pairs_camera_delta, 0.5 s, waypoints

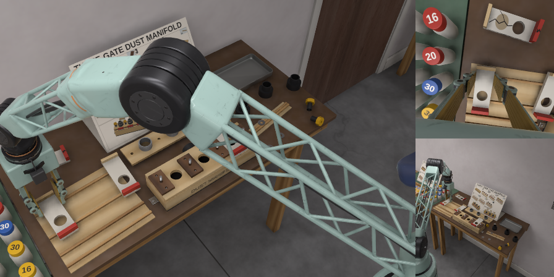R -455 182 1244, -2 64 76, 77 -47 42, 55. Camera 1117, 1 -64 -77

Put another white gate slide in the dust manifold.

position x=+27 y=-39 z=-28 rotation rx=+0.0 ry=+0.2 rz=+0.1 grip=-9
